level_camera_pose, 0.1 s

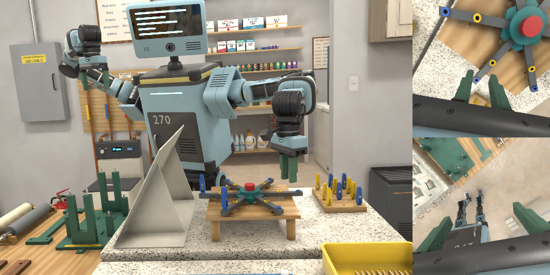R -450 19 1375, 0 100 0, -87 0 50, 110. L 216 297 915, -1 100 -1, -36 1 93, 28. Base. Camera 1336, -1 18 98, 100 6 0
R388505594500600500413500550110 L554574479499600499464501593028 B500500500

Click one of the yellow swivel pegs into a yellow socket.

L567578486500600500480500598028
